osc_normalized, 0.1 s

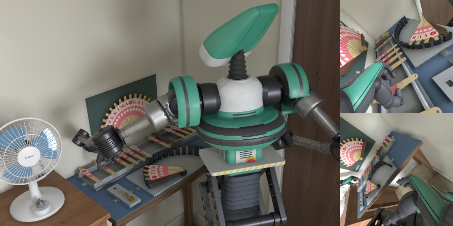R 181 -84 108, -17 96 -23, 85 2 -53, 96, tips 15 -12 123, 21 106 124, 4 106 125, -13 107 122, -28 104 102. L 350 514 48, -1 -1 -100, -54 84 0, 18, tips 17 -23 106, 17 -70 108, 6 -44 74, -10 -40 66, -21 -39 59. Base. Camera -1208 464 1015, 89 -15 -42, -19 -98 -6

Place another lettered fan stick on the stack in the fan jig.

[0.000, 0.000, 0.000, 0.000, 0.000, 0.000, -1.00, 0.000, 0.000, 0.000, 0.000, 0.000, 0.000, 0.000, 0.000, 0.000, 0.000, 0.000, 0.000, 0.000, 0.000, 0.000, 0.030, 0.013, -0.015, 0.000, 0.000, 0.000, 0.62, 0.000, 0.000, 0.000, 0.000, 0.000, 0.000, 0.000, 0.000, 0.000, 0.000, 0.000, 0.000, 0.000, 0.000, 0.000, 0.000, 0.000, 0.000]
